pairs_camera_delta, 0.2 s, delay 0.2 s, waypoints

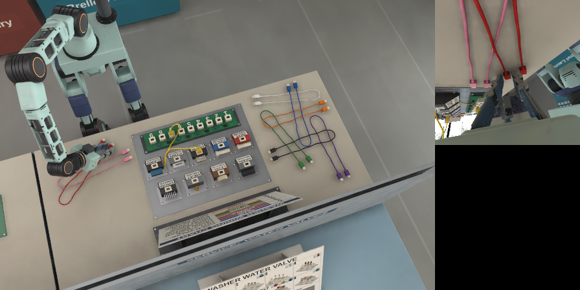R -457 14 1617, 32 -23 92, -85 -51 17, 24. Base. Camera 1550, 3 -37 -93

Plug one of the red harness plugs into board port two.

position x=+0 y=+1 z=+2 rotation rx=-0.3 ry=-0.1 rz=+0.1 | base forward=+0 left=+0 turn_left=+0.0
